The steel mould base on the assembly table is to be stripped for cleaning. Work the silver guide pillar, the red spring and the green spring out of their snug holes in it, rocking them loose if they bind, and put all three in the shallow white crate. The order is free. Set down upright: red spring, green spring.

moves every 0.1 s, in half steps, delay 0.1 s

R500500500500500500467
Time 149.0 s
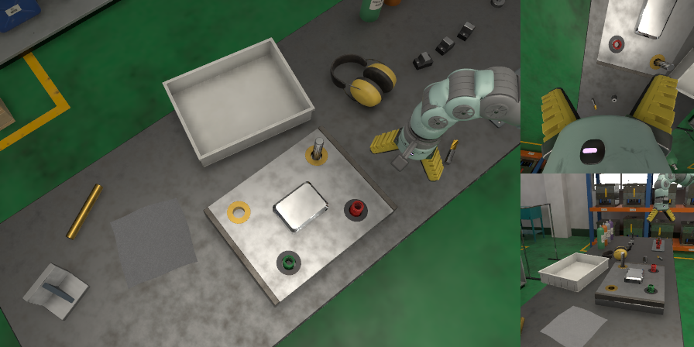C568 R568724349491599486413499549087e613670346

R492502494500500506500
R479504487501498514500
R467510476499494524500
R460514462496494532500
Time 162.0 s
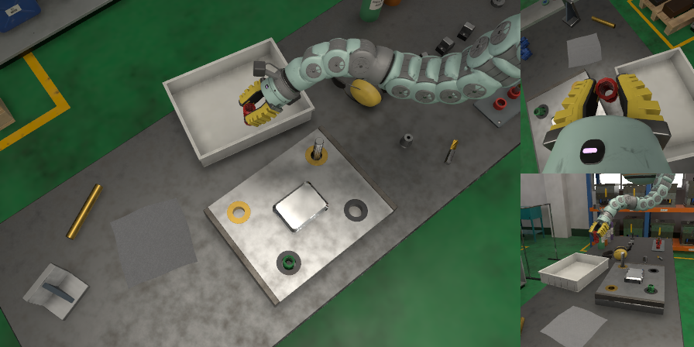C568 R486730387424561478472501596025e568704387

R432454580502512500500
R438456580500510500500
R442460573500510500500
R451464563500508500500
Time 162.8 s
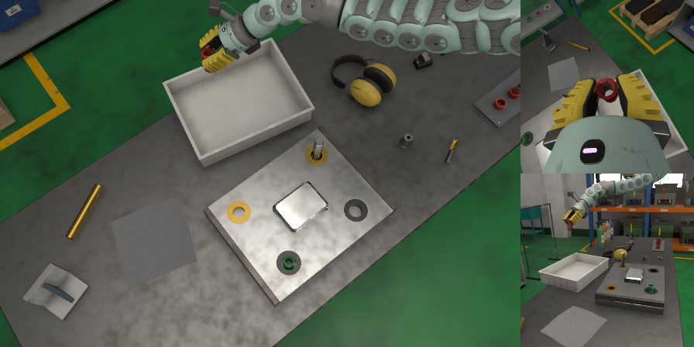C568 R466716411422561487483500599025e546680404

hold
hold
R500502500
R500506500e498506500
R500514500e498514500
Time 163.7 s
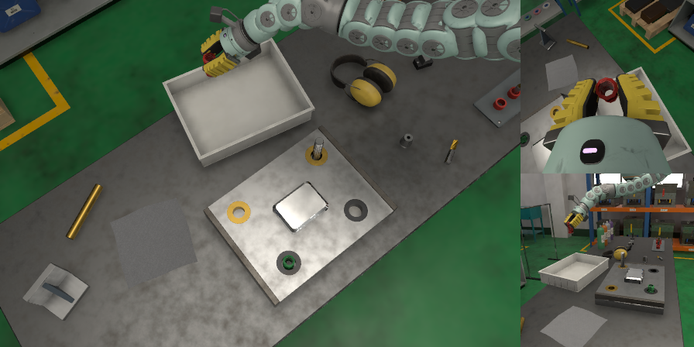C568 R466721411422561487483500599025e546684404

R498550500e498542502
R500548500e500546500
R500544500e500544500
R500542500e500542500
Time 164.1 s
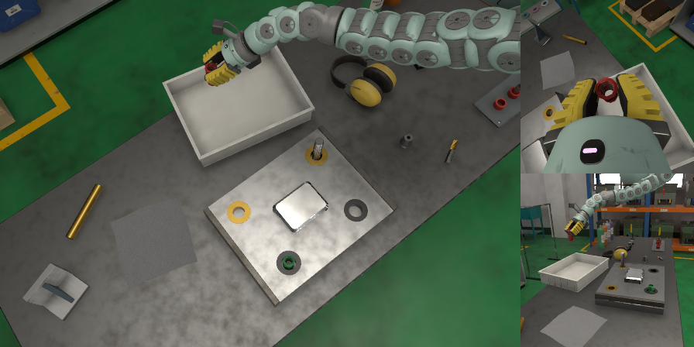C568 R466731411422561487483500599025e545693404

R500542500e500542500
R500542500e500542500
R500544500e500542500
R500540502e500542500
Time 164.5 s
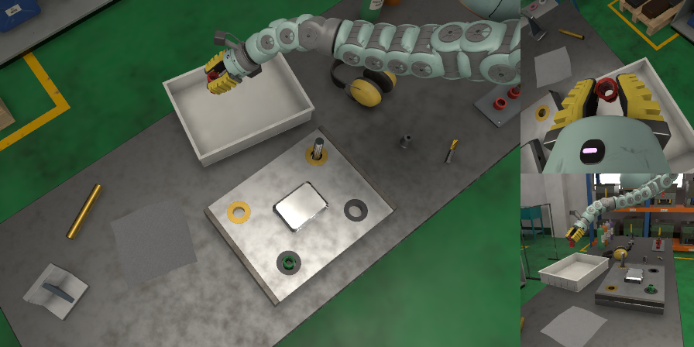C568 R466740411422561487483500599025e545701404

R500542500e500542500
R500540500e500544500
R500544500e500544500
R500544500e500542500
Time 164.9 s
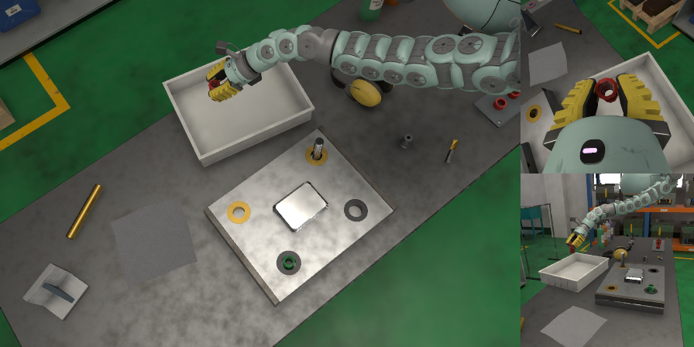C568 R466749411422561487483500599025e545712404

R500542500e500542500
R500540500e500542500
R500542500e500542500
R500540500e500542500
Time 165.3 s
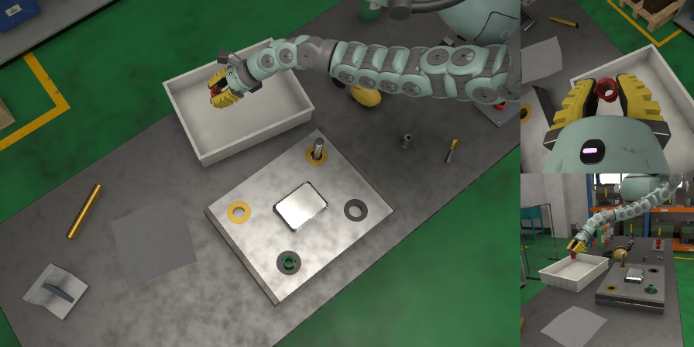C568 R466757411422561487483500599025e545718404

R500538502e500542500
R500542500e500542500
R498540500e500542500
R500542500e500544500
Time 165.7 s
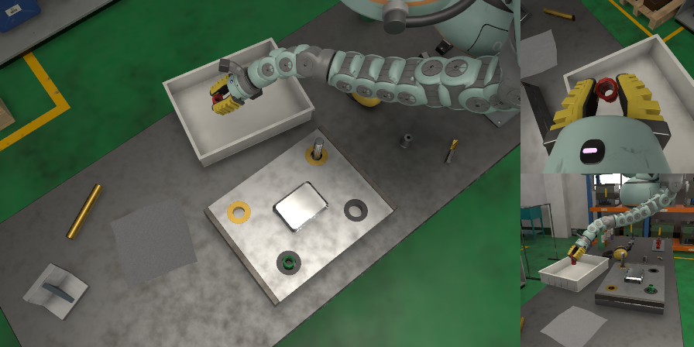C568 R466765411422561487483500599025e545727404

R500542500e500542500
R500542500e500542500
R500542500e500542500
R500540500e500542500
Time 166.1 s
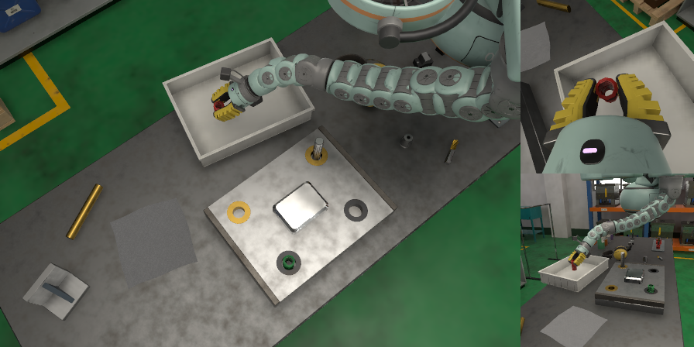C568 R466774411422561487483500599025e545735404

R500542500e500542500
R500542500e500542500
R500540500e500540500
R500536500e500540500
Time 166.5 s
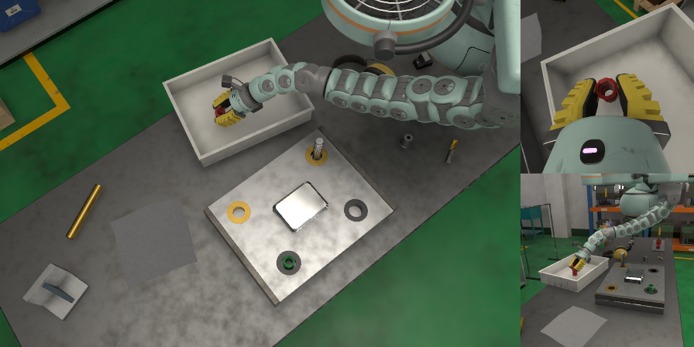C568 R466783411422561487483500599025e545744404

R500530500e500542500
R500524500e502536498
R498512500e500522498
Re498506500
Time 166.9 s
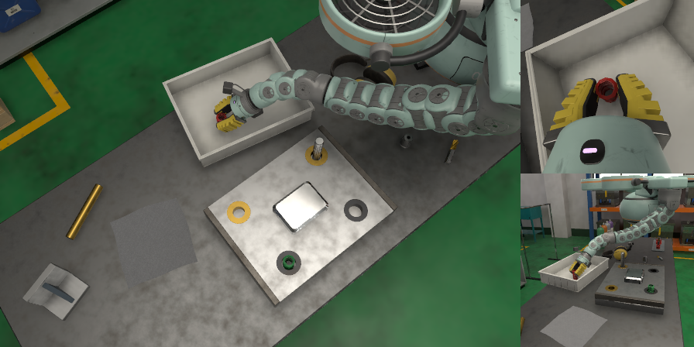C568 R466789411422561487484500599025e546753404

hold
hold
hold
R502506498500500498534
hold
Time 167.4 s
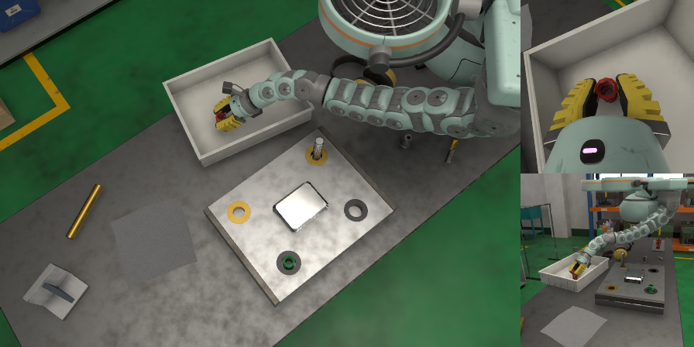C568 R465789411422561487484500599025e545753404

hold
hold
hold
hold
hold
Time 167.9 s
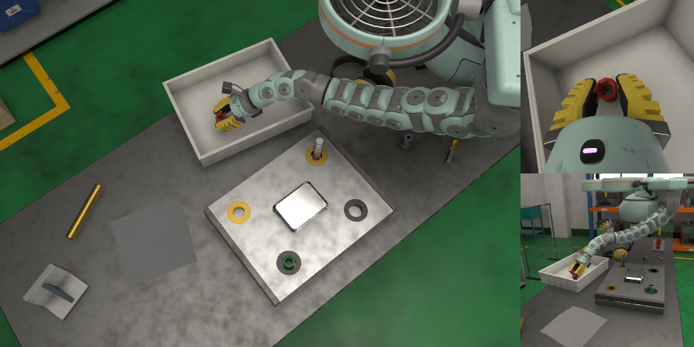C568 R465789411422561487484500599026e545753404

hold
hold
hold
hold
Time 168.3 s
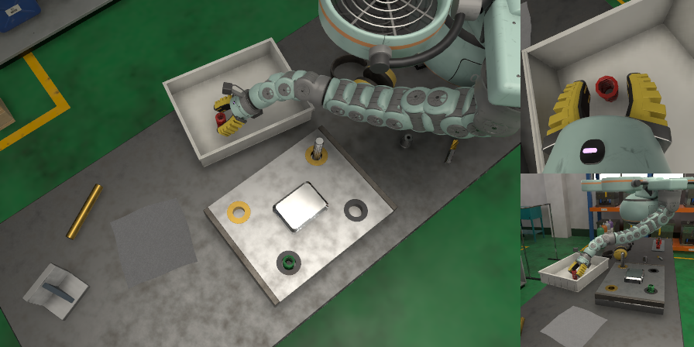C568 R466790411422561487484500599056e545753404

hold
hold
hold
hold
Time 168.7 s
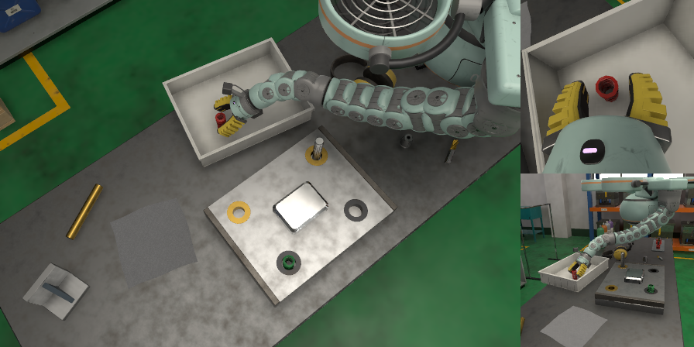C568 R466790411422561487484500599056e545753404

hold
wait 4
R500498500
R500486500e502488502
R500470500e502472500
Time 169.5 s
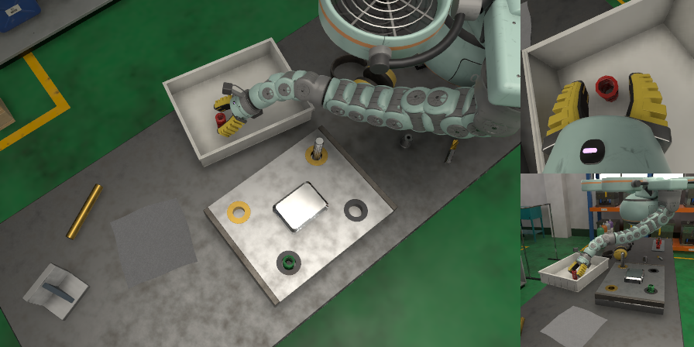C568 R466789411422561487484500599056e545753404

R500452500e502460500
R500450500e502458498
R500456502e502460500
R500462502e500462500
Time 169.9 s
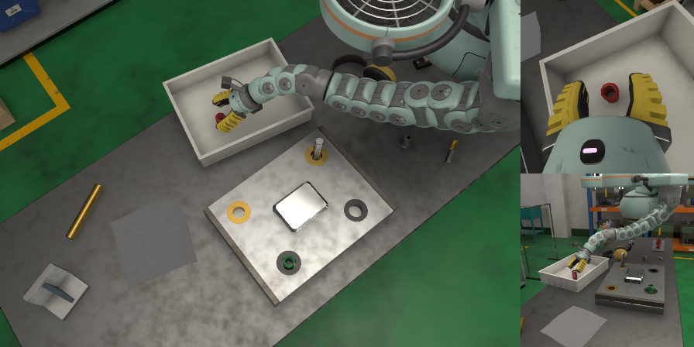C568 R466781411422561487484500599056e546746404

R500464500e500462500
R500460498e502460500
R500466500e500460500
R500480500e500468500
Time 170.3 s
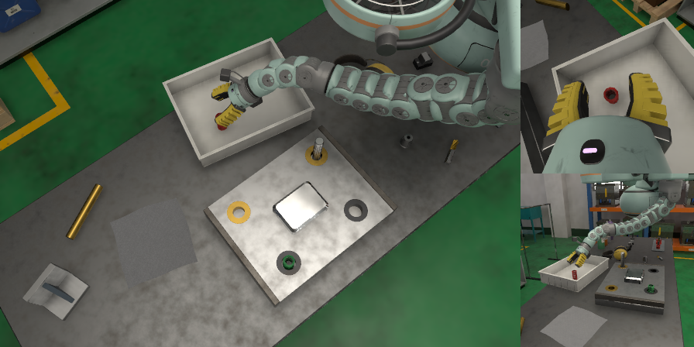C568 R466773411422561487484500599056e546738404

hold
hold
hold
hold
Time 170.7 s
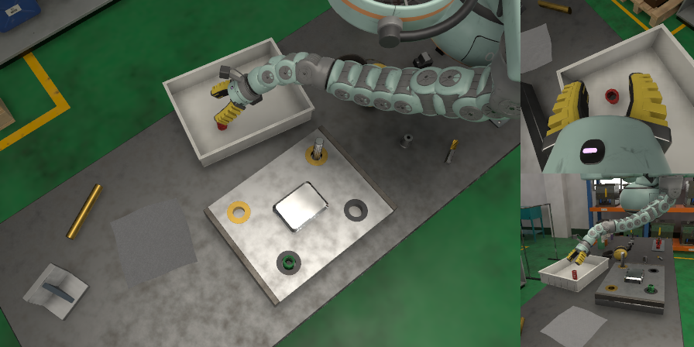C568 R466771411422561487484500599056e545734404

hold
R507500474500496500500
R515500447500490500500
R525502414500484498500
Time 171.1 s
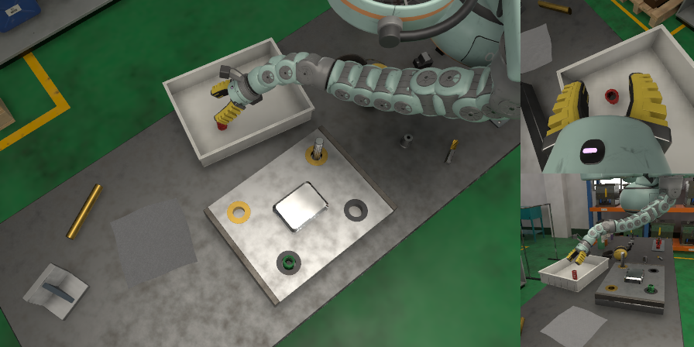C568 R466771410422561487483500599056e546735403

R531500402500482498500
R534500388500482498500
R538500386500480498500
R540498386500480498500
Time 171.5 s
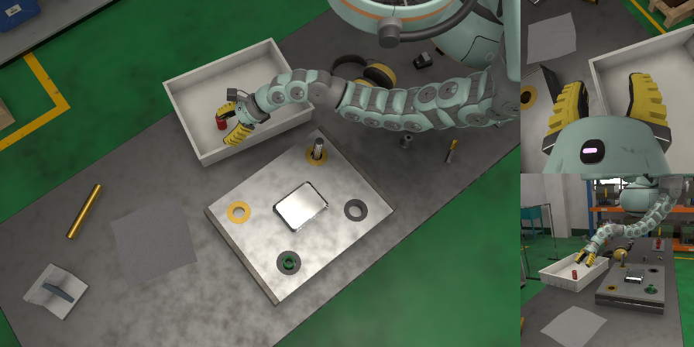C568 R472771391425562478472500596056e552744393

R544500387500478498500
R546500387500478498500
R550502389500478498500
R552498391500478498500
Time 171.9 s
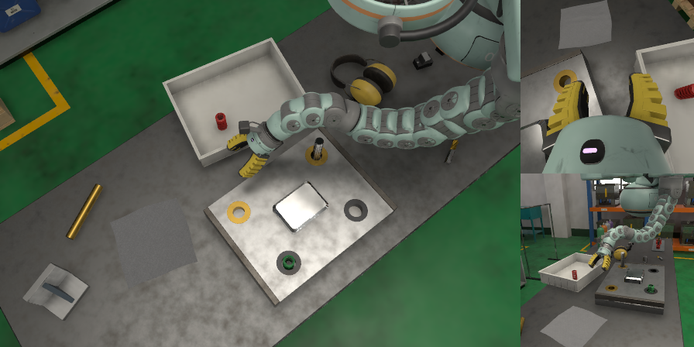C568 R481771369429564468459499591056e558750382

R558500391500478496500
R560498394500478498500
R564500396502478498500
R566500398502478498500
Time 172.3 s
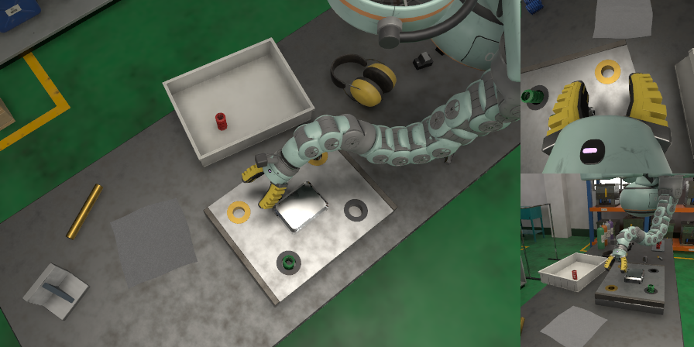C568 R493770348436565459446500584056e565753370

R569500400502478498500
R571502404500476496500
R569500410500478498500
R558508427502482498500
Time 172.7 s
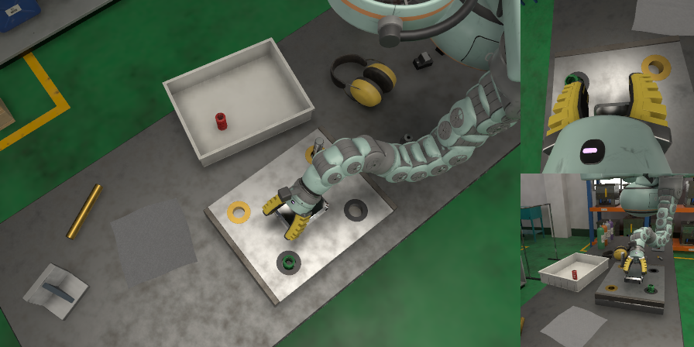C568 R507770328443566451434500575056e573755360

R545516445502486498500
R522512469
R507506488
hold
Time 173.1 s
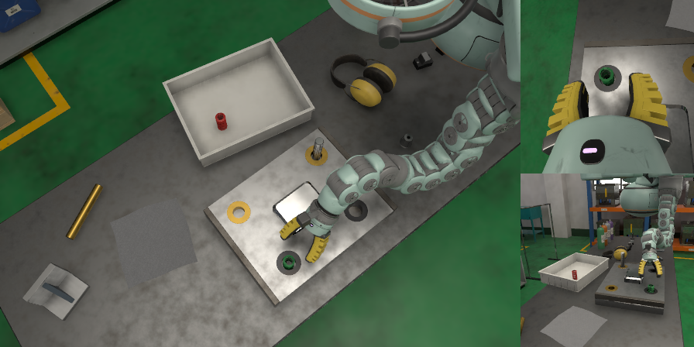C568 R517773317449567446427500568056e579756354

R498500500
hold
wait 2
R489516491
R481532479500500500493
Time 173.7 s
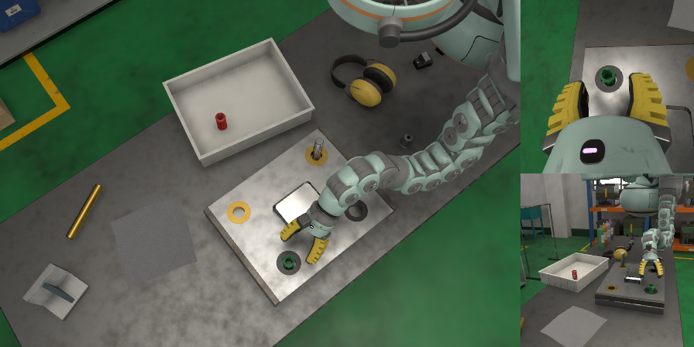C568 R516773316449567446427500568056e579756354

R474542471
R474540473500500500486
R481536479
R485526485
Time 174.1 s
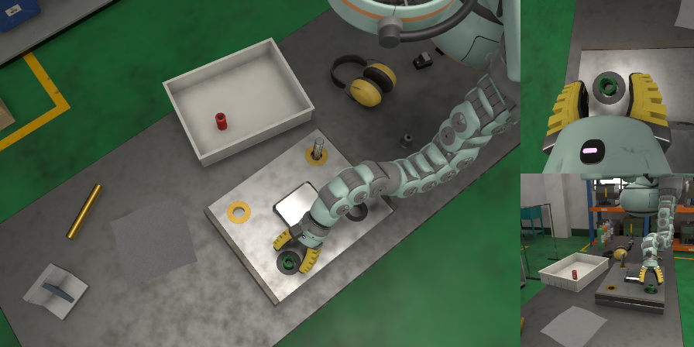C568 R512780311450567446427500568055e576757352

R494514492
hold
R500502500
R500502500500500500460
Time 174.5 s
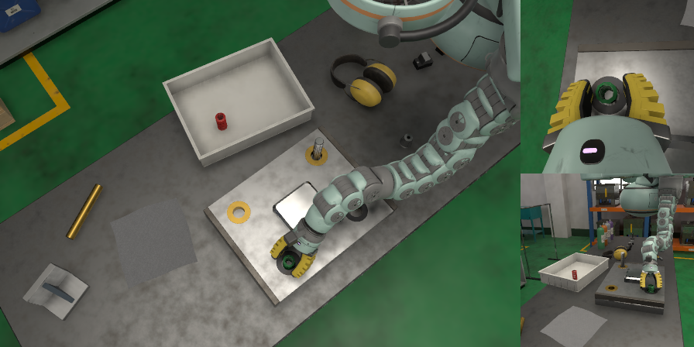C568 R509783309449567446427500568044e575757351

R500500500500500500460
R500500500500500500460
hold
R500500500500500500462
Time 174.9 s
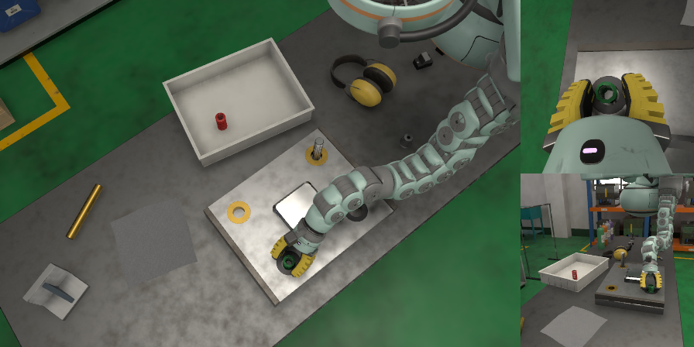C568 R510783309449567446427500568038e575757351

R500500500
hold
hold
hold
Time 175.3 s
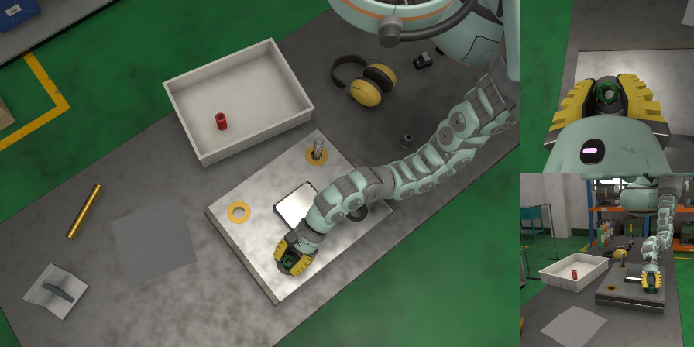C568 R510783309450567446427500568027e575757351

hold
hold
hold
hold
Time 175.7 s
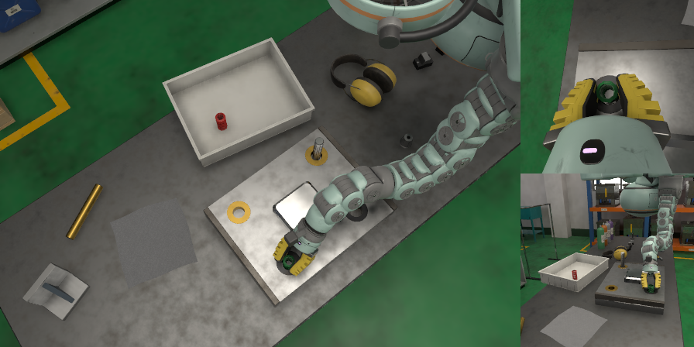C568 R510783309450567445427501568026e575757351

R502500504496500506500
R506498508492500508500
R502496504498500502500
R496496496508500494500
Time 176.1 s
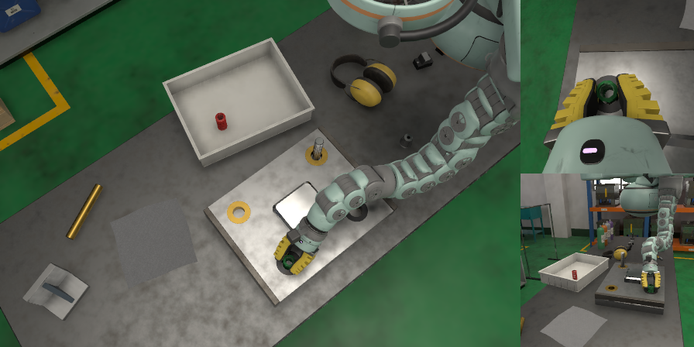C568 R510783310448563443426500568025e576759352

R489494491517500485500
R487494487519502483500
R492490492504502496500
R502490504487500513500
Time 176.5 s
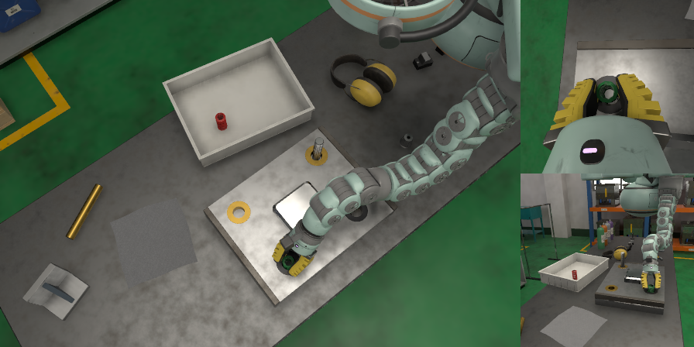C568 R509783309455574451427500568025e571755349

R509488512479500521500
R511488513483502517500
R502490506496502504500
R494490494508500492500
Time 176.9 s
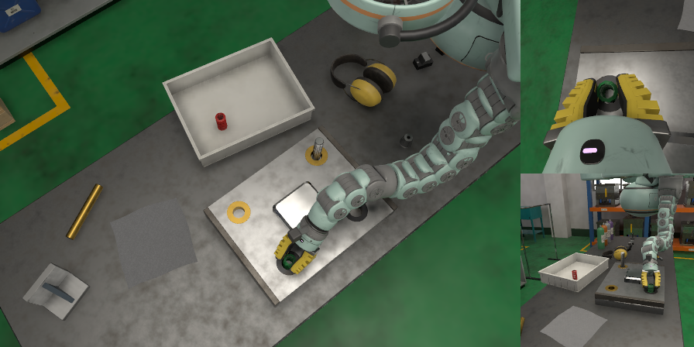C568 R511782310446562443427500568025e577759352

R487490487519498483500
R485488483519500483500
R492488492504500496500
R502488502487500513500
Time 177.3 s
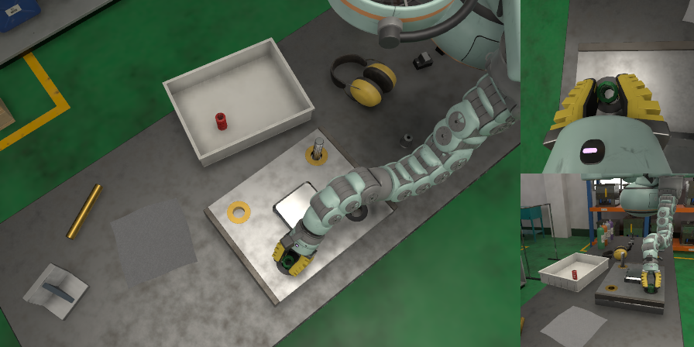C568 R509781308454574451427500568025e571754348

R511488513479500519500e540530530
R513488515483500517500e534524528
R502490506496500504500
R492492492510500491500
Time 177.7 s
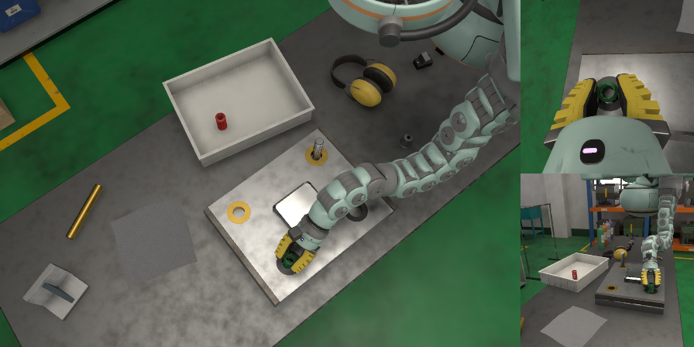C568 R511780310447562442427500568025e577758352

R485492485519500481500
R483490483519500483500
R494488492506500496500
R504488504489500513500
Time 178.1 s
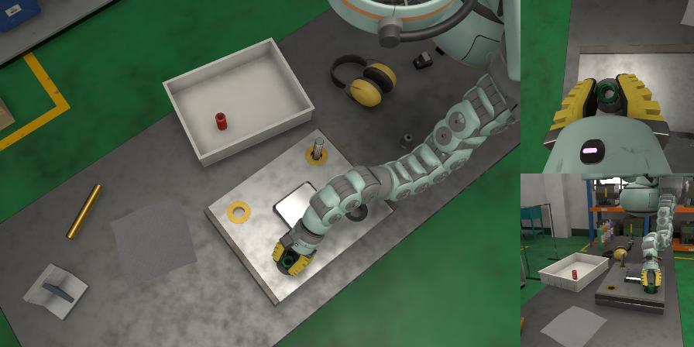C568 R509780308454574450427500568025e571753349

R513488513479500519500
R513488515483500517500
R502490504496500504500
R492492492510500491500
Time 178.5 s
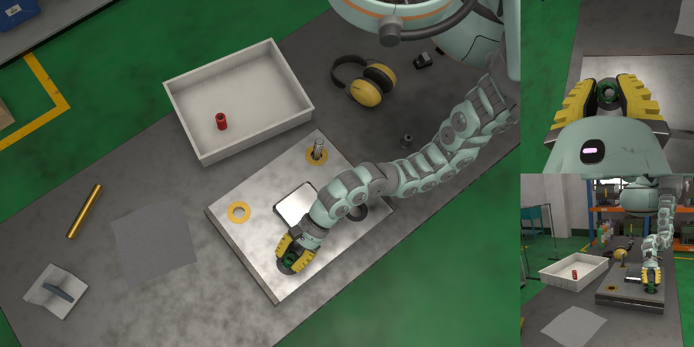C568 R511779310447562443427500568025e577757352

R485492485519500481500
R483490483519500481500
R494490492504500496500
R504488504489500511500
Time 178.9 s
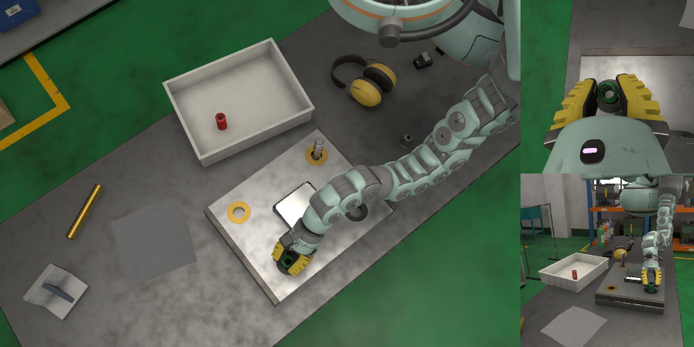C568 R509778308454574450427500568025e570753348

R508486508487500515500
R504484504494500506500
hold
hold
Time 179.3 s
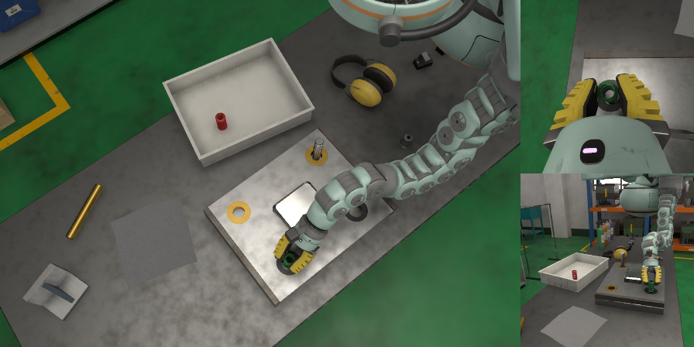C568 R510776309449566445427500568025e574755350

hold
R502504502
hold
R496490506
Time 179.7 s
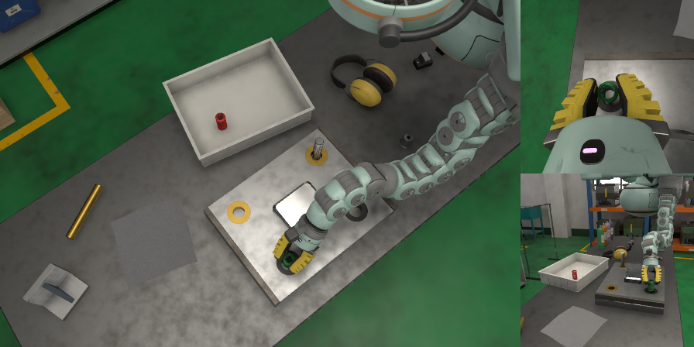C568 R510775309449567445427500568025e574754350

R489470515500502500500
R472460536500506500500
R453466563500512500500
R439482588500516500500
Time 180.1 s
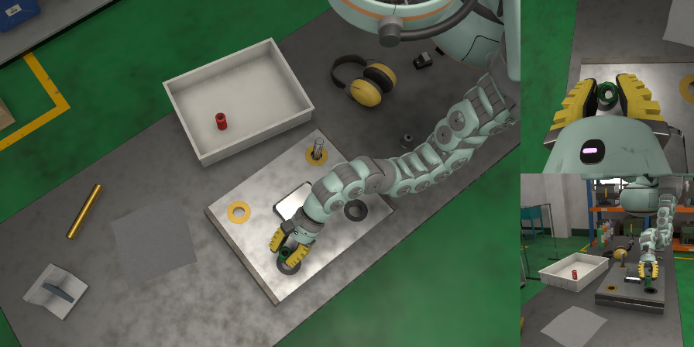C568 R506770314448567447429500570025e571752351

R435494598500516500500
R439498600500516500500
R446500603500516500500
R452500607500516500500
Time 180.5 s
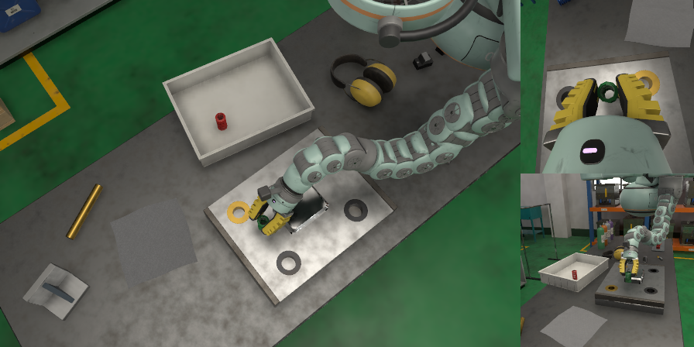C568 R494769333442567453437500578025e563750361

R456498609500516500500
R462498610500516500500
R470498612500516500500
R476500613500516500500
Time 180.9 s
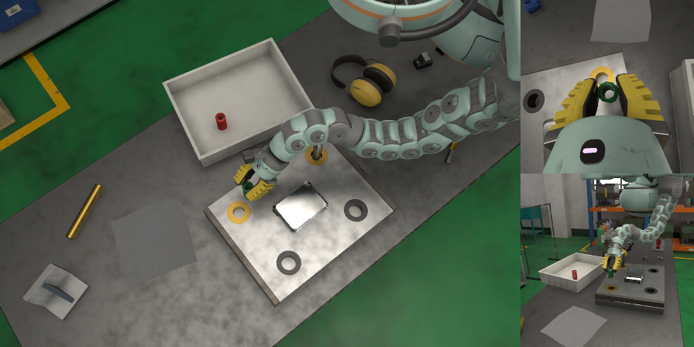C568 R484768358437567460447500585025e556747377

R482500613500516500500
R488500615500516500500
R494500616500516500500
R500502616500516500500
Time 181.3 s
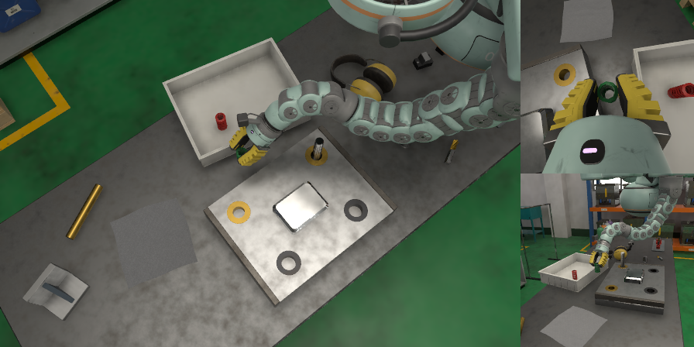C568 R481768378434567467455500589025e555746387

R506500616500516500500
R510498614500516500500
R516500615502514500500
R520514609500514500500
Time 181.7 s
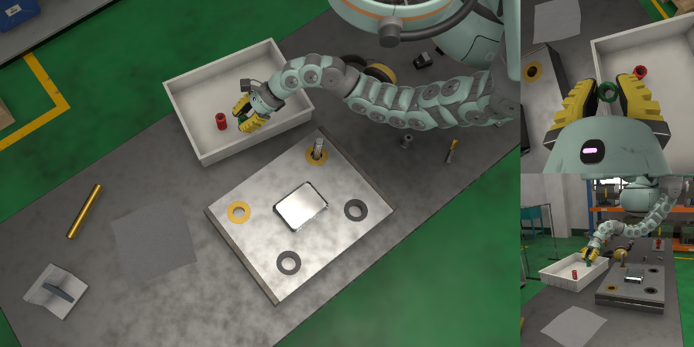C568 R482768402430567474466500594025e557744400

R520534601500514500500
R516552577500512500500
R511568545
R505570516
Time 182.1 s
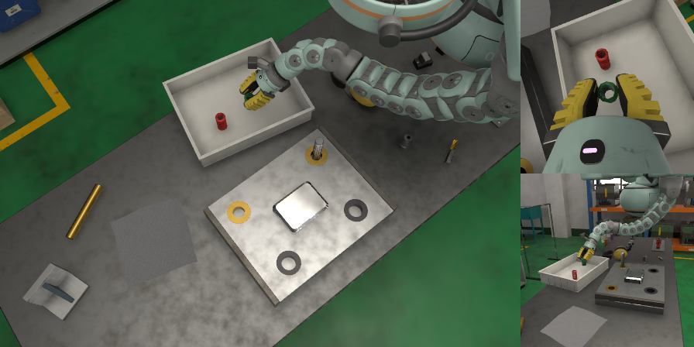C568 R485776420429567480473501596025e559743411

R502564500
R502550496
R502536496
R500520498
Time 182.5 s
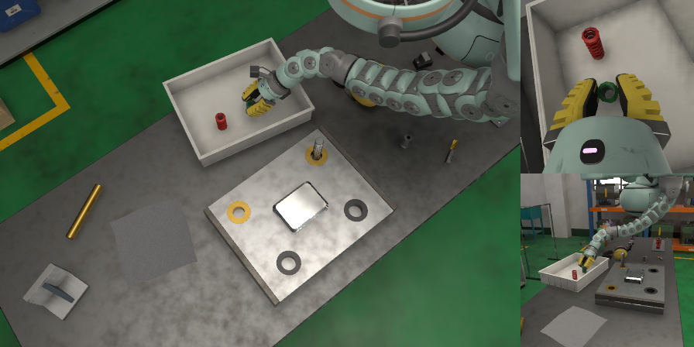C568 R486788422428567480473500596025e559746412

hold
hold
hold
R502504498500500500534
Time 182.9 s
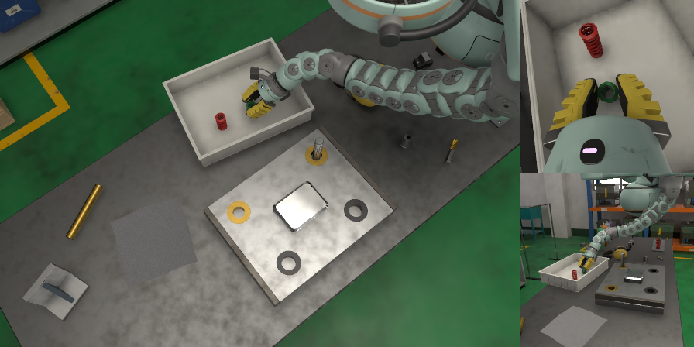C568 R486789422428567480473500596025e559746412

hold
hold
R500504498500500498500
hold
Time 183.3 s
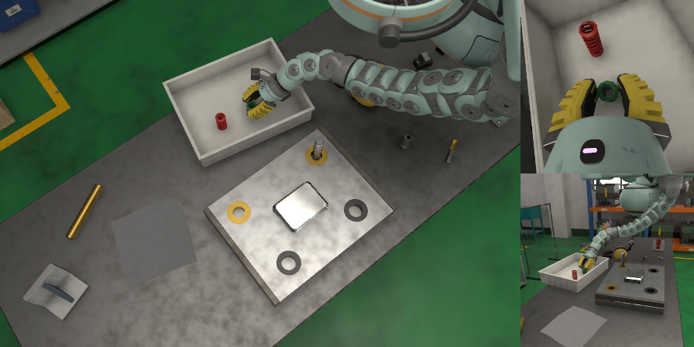C568 R486790422428567480474500596034e559746412

hold
R500500500
hold
hold
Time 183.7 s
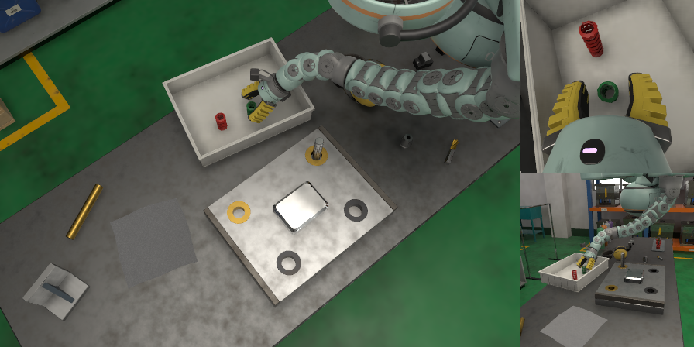C568 R486790421429567480474500596056e559746412

hold
hold
R500496500
R500486500e500486500
R500470500e500470500
